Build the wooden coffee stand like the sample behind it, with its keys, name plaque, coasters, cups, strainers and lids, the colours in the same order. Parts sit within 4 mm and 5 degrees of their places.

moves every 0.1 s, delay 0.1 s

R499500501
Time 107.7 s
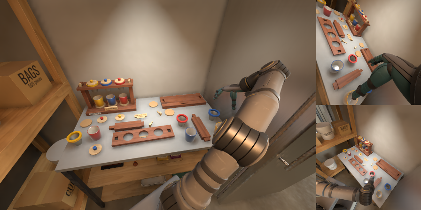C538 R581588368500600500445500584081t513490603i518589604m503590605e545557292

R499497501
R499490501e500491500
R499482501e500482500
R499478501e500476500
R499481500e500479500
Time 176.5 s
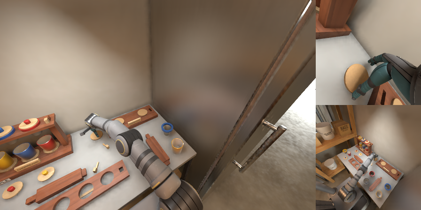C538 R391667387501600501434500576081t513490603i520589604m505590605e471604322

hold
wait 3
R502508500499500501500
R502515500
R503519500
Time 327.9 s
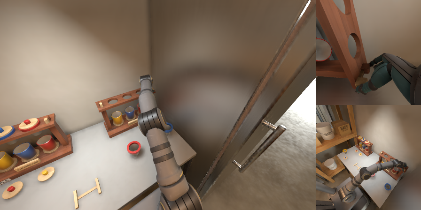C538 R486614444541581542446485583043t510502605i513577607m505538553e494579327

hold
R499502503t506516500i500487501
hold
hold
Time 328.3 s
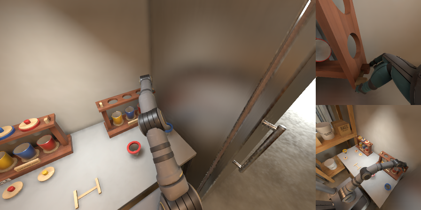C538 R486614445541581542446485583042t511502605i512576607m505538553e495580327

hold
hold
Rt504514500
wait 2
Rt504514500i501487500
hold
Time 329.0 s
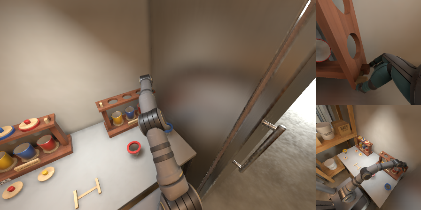C538 R486614445541581542446485583039t512504605i512574607m505538553e495580327

hold
Rt504515500
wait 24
R500503501498500499500t503512500i501490500
R500503501497500498500t501505500i500496500
R500503501496500497500t500499500i500501500
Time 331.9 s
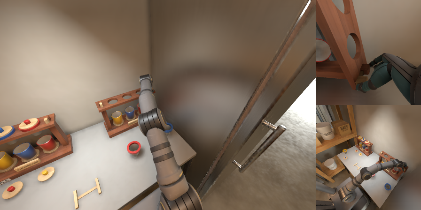C538 R486615445542581540446487583039t512505605i512575607m505538553e495581328

R500502501496500498500t500498500
Ri500501500
R501499500
hold
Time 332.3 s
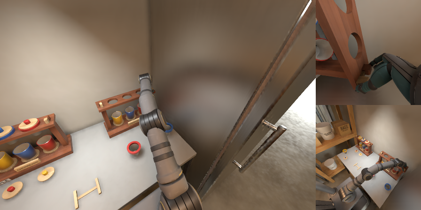C538 R486615445543582538446490583042t512502605i512576607m505538553e495583329

hold
hold
Ri500499501
hold
hold
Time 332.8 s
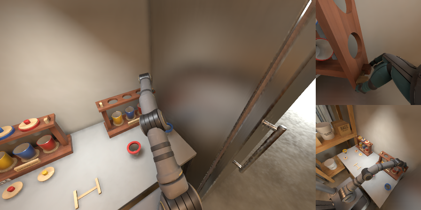C538 R486615445543582538446490583042t512503605i512577607m505538553e495583329

hold
R501499500500500499500t501498499i501508498m500499510
R501499499t501504499
R501499499501500500500t501508499
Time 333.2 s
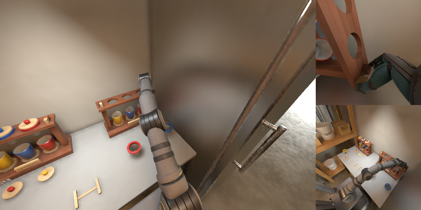C538 R486615445544582538446491583044t513502605i513581606m505536560e495583329

R501499500502500501500t500510500
R500500500503500502500t500501500i500499500
R500501501503500502500t500507500i500490502m500500498
R500502500503500502500t501516499i500480503m500500497
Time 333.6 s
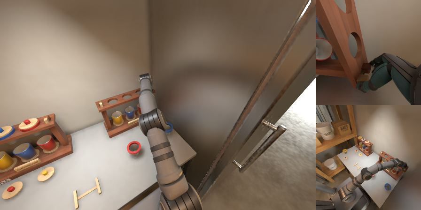C538 R486615445543581540446488583040t512506604i513580606m505537562e495581328

R500502501t502526496i501477501
R499502501502500501500t503527496m500500497
Rt503526496i501481500m500500497
R500503501t503524496i501483499
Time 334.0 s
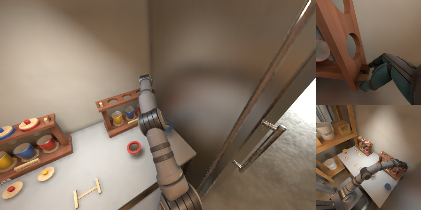C538 R486614445541581542446484583029t512513604i512572608m505537558e494580327

Rt503521496i502484499m500500497
R501503501i502485499
Ri502486499m500500497
Rt502519496i502486499
Ri501486499m500500498
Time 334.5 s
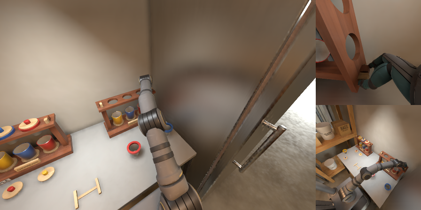C538 R486614445541581543446484583026t513515605i512570608m505537554e494580327

Ri501486499m500501498
Ri501486499
Ri502486499
Ri502486499
Ri502486499
Rt501519496i501486499
Ri501486499
Ri501486499
Ri502486499
Ri502486499
Ri502486499
Ri502486499
Ri502486499
Ri502486499
Ri501486499
Ri501486499
Ri501486499
Ri502486499
Ri502486499
Ri502487499
Ri502487499
Ri502486499
Ri502486499
Rt501518496i501486499
Ri501487499
Ri501487499
Ri502487499
Ri502487499
Ri502487499
Ri502487499
Ri502487499
Ri502487499
Ri501487499
Ri501487499
Ri501487499
Ri502487499
Ri502487499
Ri502487499
Ri502487499
Ri502487499
Ri501487499
Ri501487499
Ri501487499
Ri502487499
Ri502487499
Ri502487499
Ri502487499
Ri502487499
Ri501487499
Ri501487499
Ri501487499
Ri502487499
Ri502487499
Ri502487499
Ri502487499
Ri502487499
Ri502487499
Ri501487499
Ri501487499
Ri501487499
Ri502487499
Ri502487499
Ri502488499
Ri502488499
R500500500500500500500i501487499
Rt501517497i501487499
Ri501487499
Ri502488499
R501500500t501518496i501488499
R500500500500500500500t501523494i502484496
hold
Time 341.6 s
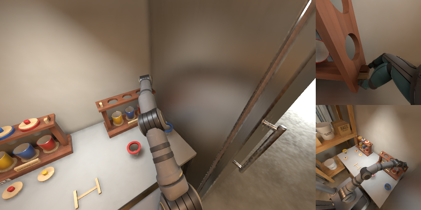C538 R486614445541581543446484583026t513515605i513569608m505538553e494580327

Rt501522495i502483496
R500498500t502520495i501480495
Rt502521494i501477494
Rt502515497i501483497
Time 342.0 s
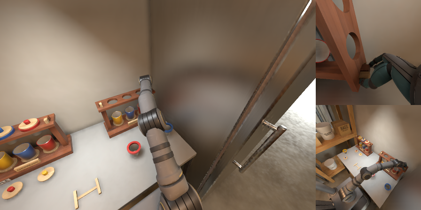C538 R486615445541581542446484583023t512518604i513569606m505538553e494580327

Rt500505499i500496500
Rt500499500i501501501
Ri500502501
Rt500498500i500502501
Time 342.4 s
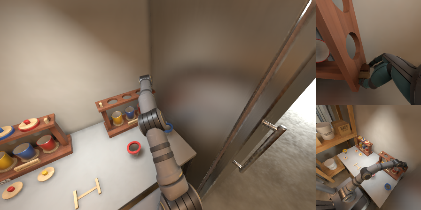C539 R484615443541581543445484582025t512517604i514571606m505538553e494581325

Rt500498500i500502500
Rt500492500i500507500m500499502
Rt500486500i499508499m500500505
Rm500500505
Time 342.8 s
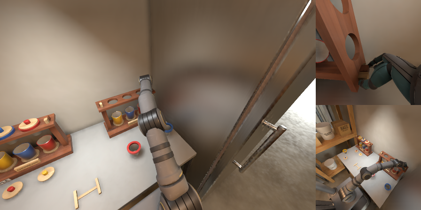C538 R485614445541581543446483583032t512513604i514577607m505537553e494580327

Ri499502499m500500505
R501498499i500499499m500500505
R502493498499500499500i500497499
R504487496i500497499m500500503
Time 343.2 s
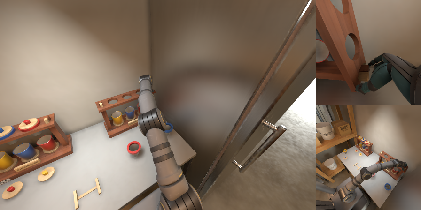C538 R486614445541581543446483583044t512502604i513579606m505537560e494580327

R505481495i500498500
R505479495
R503484496
hold
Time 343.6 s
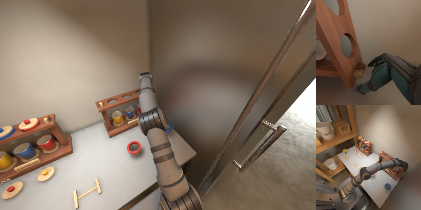C538 R487608444542581542446485583043t512502604i513577605m505537562e495578326

hold
hold
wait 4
Rt500499500i501502500m500500505
Rt500495500i503507500m499502520
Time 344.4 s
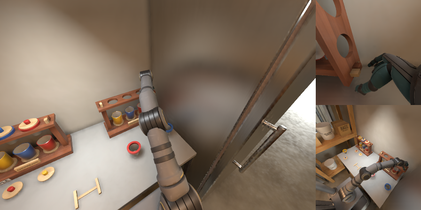C538 R487607443542581542446485583043t512502604i513577605m505537563e496577326

Rt500490500i505510500m499521537
Rt500489499i505510499m500548538
Ri505506499m501551524
Rm501530508
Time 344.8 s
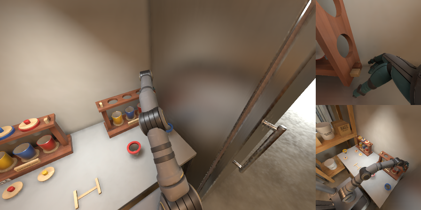C538 R487607443542581542446485583078t512491604i519588605m505574606e496577326

Rm501516500
Rm500506499
R500500498499499501500t500503501i500497501m500498499
R499499490497495502500t500508501i500491501m500489499
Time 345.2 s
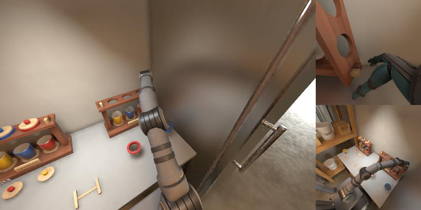C538 R487607443541581542446485583081t512490603i520589604m505588605e496577326

R498498478495491504500t500511501i500488501m500488500
R497500462493486506500t500512500i500489500m500488500
R495505449491482508500t500511500i500490500m500488501
R494512439490480509500t500511500i500489500m500488500
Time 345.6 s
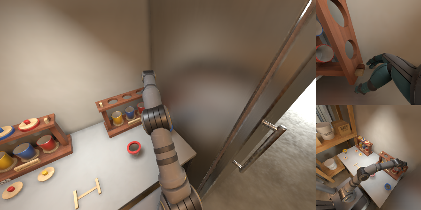C538 R486608433531586541436486576058t512503604i520575606m505573605e501567318

R493518434489479509500t500513500i500489500m500488500
R493523433489479509500t500512500i500489500m500495500
R493527433489479508500t500504500i500495500m500495500
R494531435489480508500t500503500i500496500
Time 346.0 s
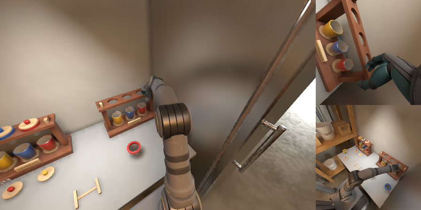C538 R483615412513592536422487561035t512516605i520562606m505563605e511557306

R495534436489480508500t501500500m500498500
R495535437489480508500t501508499i499495499m500496499
R495536438489479508500t500502500i500499500m500499500
R494537438489479508500t500506499i500497499m500497499
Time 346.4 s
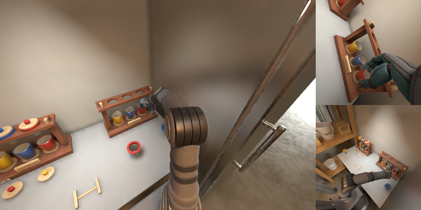C538 R480626391498596527411486544027t513519604i520559605m505559605e516553298

R494537439489479508500t500499500i500501500m500501500
R493537439489479508500t500499500i500501500
R492536439490479508500
R490536440490479508500
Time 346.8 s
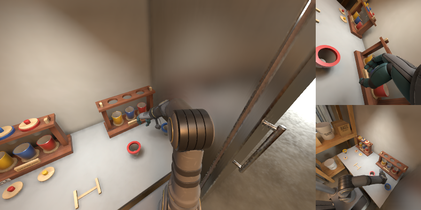C538 R478638371485598514405482524028t513519604i520560605m505560605e517553296

R490535443490481508500
R491532454492486506500
R493527467495491504500
R496518482497495502500
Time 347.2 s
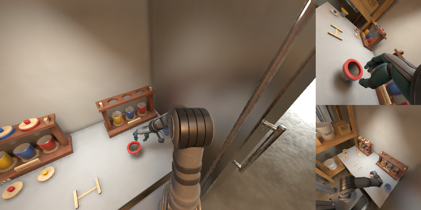C538 R474648354476597503403476508029t513519604i520560605m505560605e518554299

R498509492
hold
hold
hold
hold
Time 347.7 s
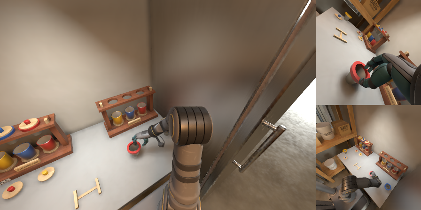C538 R474651352475597501403475507029t513519604i520560605m505560605e518554300

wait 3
R500500501
hold
hold
R499507501
R499514501
R498518501
R499518501
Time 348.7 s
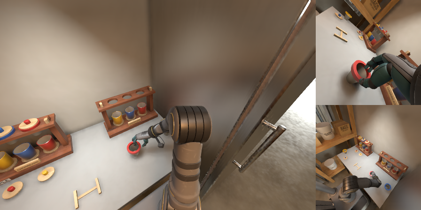C538 R473654352475597501403475507029t513519604i520560605m505560605e518555303

R499515501
R499512501
R500508501
R500505501
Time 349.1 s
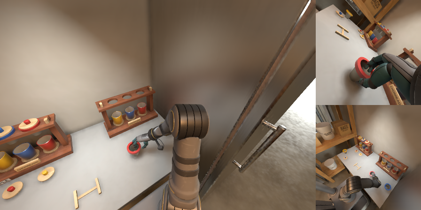C538 R473658352475597501403475507029t513519604i520560605m505560605e519557307

hold
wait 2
Rt500502500i500498500m500498500
Rt500504500i500495500m500496500
Rm500496500
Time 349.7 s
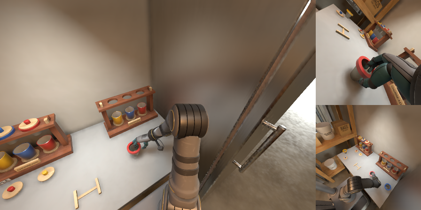C538 R473659352475597501403475507028t513519604i520559605m505559605e519557307

Rt500504500i500495500m500496500
Rt500504500i500495500m500496500
Ri500495500m500496500
Rt500503500i500495500m500496500
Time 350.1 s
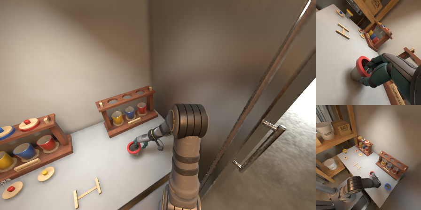C538 R473659352475597501403475507017t513524604i520553605m505554605e519557307

Rt500503500i500495500m500496500
Rt500504500i500495500m500496500
Rt500504500i500495500m500496500
Rt500499500i500499500m500495500
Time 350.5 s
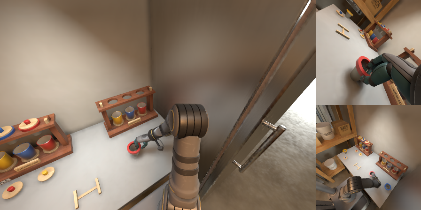C538 R473659352475597501403475507010t513527605i520548606m505550605e519557307

Rt500503499i499498499m500499499
Rt501509497i499495498m500498498
Rt501516495i499493497m500496497
Rt501516495i499493497m500495497
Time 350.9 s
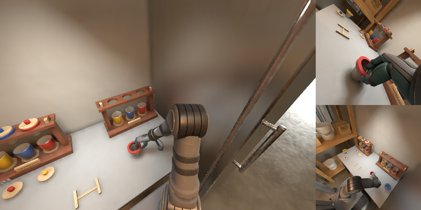C538 R473659352475597501403475507008t513527604i520547605m505549605e519557307

Ri498492497m500494497
hold
hold
R500488501
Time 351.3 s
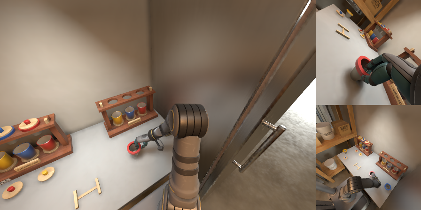C538 R473659352476597501403476507007t513528604i520547605m506549605e519557307

R499476504500501500500
R499460513500503500500
R498450524500507500500
R499444535499510500500
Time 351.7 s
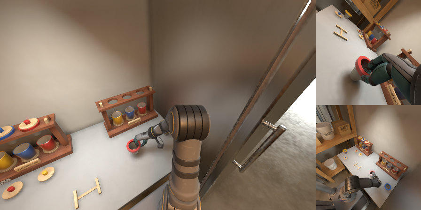C538 R473651354476597501403476509007t512528604i520547605m506549604e518554301

R499442541499513500500
R499443545499514500500
R499444546499514500500
R500445548498514500500
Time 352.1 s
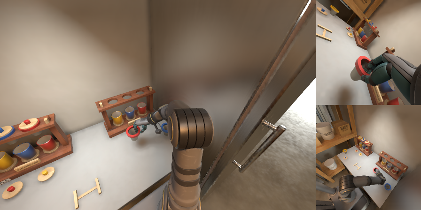C538 R473633368477597504405476522007t512528604i520547605m506549604e517553297

R501446550498515500500t503514495
R501447551498516501500
R501449552499517501500
R501451554500518501500
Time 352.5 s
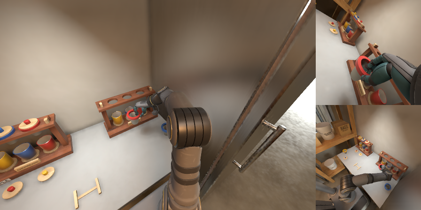C538 R473615384477597505410477538007t513529604i520547605m506549604e516554300

R500454555501519500500
R500457558502521500500
R499461560502522500500
R499468562503523500500
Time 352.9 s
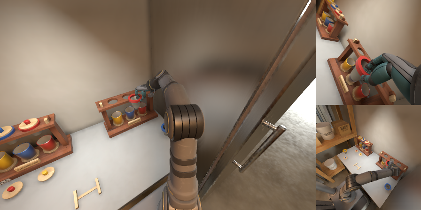C538 R473599404480597511422477558007t513529604i520547605m506549604e514558309

R498476563503524499500
R498488562503523499500
R497499557503522499500
R496512544502517499500
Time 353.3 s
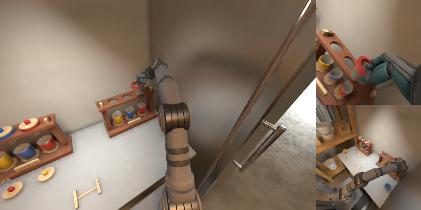C538 R473593422484597516437477574007t513529604i520547605m506549604e509569322

R497520530502512500500
R498518516501507500500
hold
hold
